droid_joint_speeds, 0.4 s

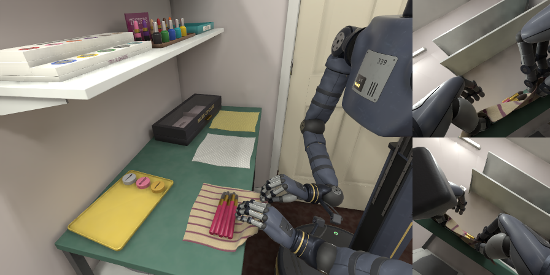R joints 14 3 -90 78 -88 -88 106, 394 90 476, 90 3 -44, 44 1 90, 0, tips 15 41 125, 21 50 126, 4 48 125, -13 47 122, -28 49 110. L joints 20 53 -81 94 -108 -63 153, 465 179 499, 83 -41 -38, -34 16 -93, 43, tips 15 -18 124, 21 -76 126, 4 -75 126, -12 -76 121, -27 -78 110. Torso joints 730. Base. Camera 524 623 1021, 8 -86 -50, -100 -6 -6

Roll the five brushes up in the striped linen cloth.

[0.00, 0.00, 0.00, 0.00, 0.00, 0.00, 0.00, 1.00, 0.000, 0.000, 0.000, 0.000, 0.000, 0.000, 0.000, 0.000, 0.000, 0.000, 0.000, 0.000, 0.000, 0.000, 0.000, 0.01, 0.04, 0.00, -0.03, -0.02, -0.01, 0.08, 0.56, 0.000, 0.000, 0.000, 0.000, 0.000, 0.000, 0.000, 0.000, 0.000, 0.000, 0.000, 0.000, 0.000, 0.000, 0.000, 0.000, 0.000, 0.000, 0.000]
